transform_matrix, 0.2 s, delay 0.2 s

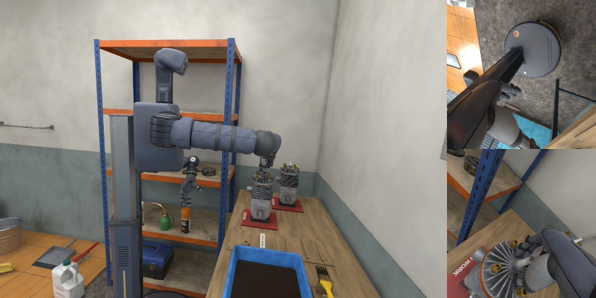R 561 97 273, 1 2 -100, 19 98 2, 28, tips 15 25 125, 23 68 126, 6 68 125, -10 40 66, -22 39 59. L 199 149 119, 26 -88 -40, 57 -20 80, 96, tips 15 12 123, 21 -106 124, 4 -106 125, -13 -107 122, -28 -104 102. Base. Camera 116 -969 602, 20 96 -18, 98 -19 5
right matrix: -0.982 0.190 0.008 0.561 0.190 0.982 0.020 0.097 -0.004 0.021 -1.000 0.273; gripper: 0.028; thumb: 0.015 0.025 0.125; index: 0.023 0.068 0.126; middle: 0.006 0.068 0.125; ring: -0.010 0.040 0.066; little: -0.022 0.039 0.059
left matrix: 0.780 0.569 0.259 0.199 0.437 -0.199 -0.877 0.149 -0.447 0.798 -0.404 0.119; gripper: 0.096; thumb: 0.015 0.012 0.123; index: 0.021 -0.106 0.124; middle: 0.004 -0.106 0.125; ring: -0.013 -0.107 0.122; little: -0.028 -0.104 0.102
base: 0.000 0.000 0.000

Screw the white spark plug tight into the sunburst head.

right matrix: -0.889 -0.457 0.007 0.562 -0.457 0.889 0.022 0.098 -0.016 0.016 -1.000 0.273
left matrix: 0.780 0.569 0.259 0.199 0.437 -0.199 -0.877 0.149 -0.448 0.798 -0.404 0.119
